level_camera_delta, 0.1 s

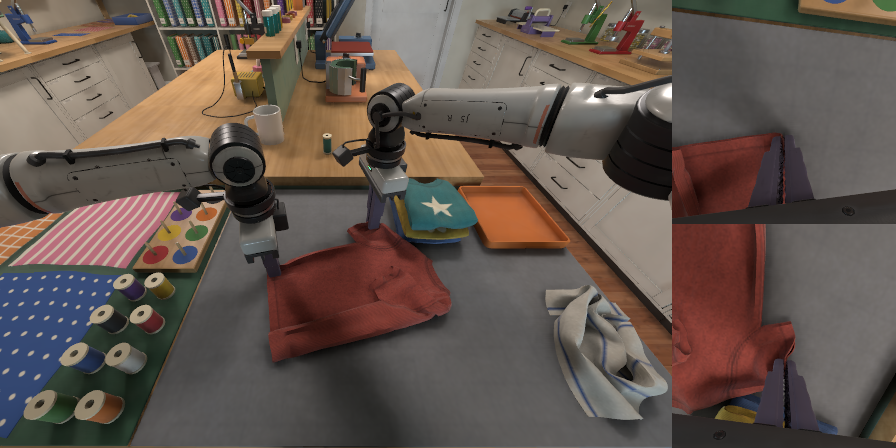R 86 413 410, -1 100 2, -25 -2 97, 3. L -125 421 286, -1 100 3, -25 -3 97, 4. Base. Head 0 46. Camera 1257, 0 72 70, 100 0 0

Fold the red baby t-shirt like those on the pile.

R504485488503500501503 L501494496505500501496 B500500500 E500501
